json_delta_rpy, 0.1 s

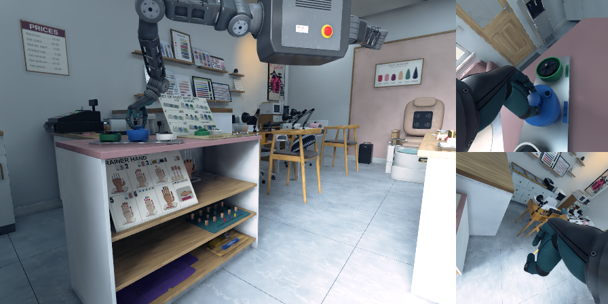R 544 -333 1259, 1 0 -100, 100 -1 1, 11, tips 17 29 107, 17 65 108, 7 44 74, -10 40 66. L 243 662 879, -1 0 -100, 45 -90 0, 28, tips 15 -24 124, 23 -68 125, 5 -66 125, -10 -41 57. Base. Camera -900 531 916, 96 -25 -15, -25 -97 0

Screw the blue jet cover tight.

{"left": {"rotation": {"roll": 0.1, "pitch": 0.3, "yaw": -10.6}, "grip": 0.14}}
